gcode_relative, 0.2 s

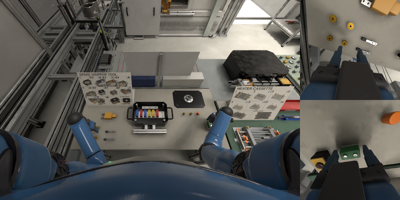R 415 -481 30, 0 0 -100, 100 0 0, 78. L 337 399 112, 0 0 -100, 17 -98 0, 48. Base. Head 0 58. Camera 99 0 906, 53 0 -85, 0 -100 0

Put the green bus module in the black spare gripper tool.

T1 G91 G1 X-0.3 Y0.0 Z-0.4 A0.0 B0.0 C0.0 S41.9
